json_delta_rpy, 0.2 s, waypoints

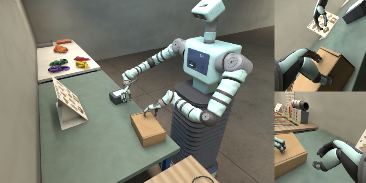R 487 -204 928, -14 51 -85, 91 41 9, 22, tips 13 23 104, 18 57 105, 4 59 105. L 390 -52 864, 25 -7 -97, -92 28 -26, 61, tips 14 -1 104, 17 -75 106, 4 -74 106. Base. Camera 807 742 1576, -33 -80 -50, -91 40 -4

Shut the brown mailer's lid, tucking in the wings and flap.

{"right": {"position": {"x": -17.1, "y": -48.0, "z": 5.0}, "rotation": {"roll": -1.3, "pitch": -7.1, "yaw": -1.4}, "grip": 0.19, "thumb": {"thumb_x": 0.0, "thumb_y": -1.0, "thumb_z": 0.0}, "index": {"index_x": 0.0, "index_y": -1.0, "index_z": 0.0}, "middle": {"middle_x": 0.0, "middle_y": -1.0, "middle_z": 0.0}}, "left": {"position": {"x": 19.8, "y": 0.3, "z": 0.6}, "rotation": {"roll": 0.0, "pitch": -0.1, "yaw": -0.1}, "grip": 0.73, "thumb": {"thumb_x": -1.4, "thumb_y": -2.6, "thumb_z": 0.2}, "index": {"index_x": 0.0, "index_y": 0.1, "index_z": 0.0}, "middle": {"middle_x": 0.0, "middle_y": -1.2, "middle_z": -0.6}}, "base": {"forward": 0.1, "left": 0.1, "turn_left": 0.0}}
